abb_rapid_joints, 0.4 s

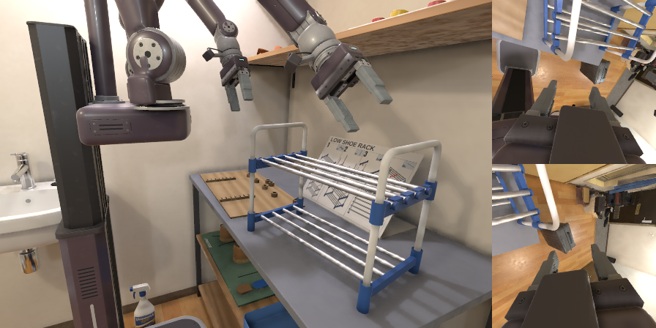R joints 26 -17 71 79 -68 39 16, 373 -491 417, 10 -70 -71, 14 -69 71, 65. L joints -39 -6 34 111 43 28 13, 298 -101 421, 5 -45 -89, 16 -88 46, 65. Torso joints 896. Base. Camera -12 -841 446, 39 88 -26, 92 -40 2
T_ROB_R: MoveAbsJ [26.3,-16.6,71.2,78.6,-67.6,39.5,15.7], vmax, fine, tool0;
T_ROB_R: g_MoveTo 64.6;
T_ROB_L: MoveAbsJ [-39.5,-5.6,33.7,110.8,43.5,27.8,12.8], vmax, fine, tool0;
T_ROB_L: g_MoveTo 64.7;
Set_torso [896.3];
Set_base [0.0,0.0,0.0];

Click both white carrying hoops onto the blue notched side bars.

T_ROB_R: MoveAbsJ [29.4,-14.2,59.5,92.8,-74.3,36.3,21.6], vmax, fine, tool0;
T_ROB_L: MoveAbsJ [-43.6,-6.9,29.8,116.6,44.4,25.6,15.6], vmax, fine, tool0;
Set_torso [898.7];
Set_base [0.0,0.1,0.0];
